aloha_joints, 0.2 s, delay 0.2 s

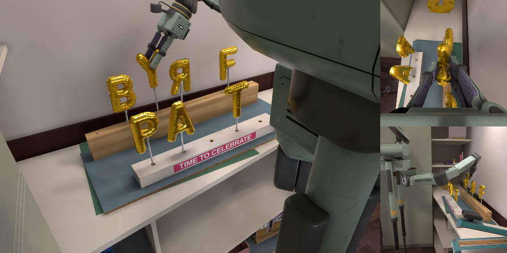R joints 48 97 -68 79 -52 90 -54, 772 72 277, -5 66 -75, 100 8 0, 24. Torso joints 604. Camera 2 301 544, 78 -34 -53, -43 -90 -6
[0.835, 1.691, -1.183, 1.381, -0.902, 1.573, -0.944, 0.20, 0.604]

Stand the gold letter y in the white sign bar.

[1.050, 1.642, -1.146, 1.553, -0.859, 1.618, -0.965, 0.11, 0.605]
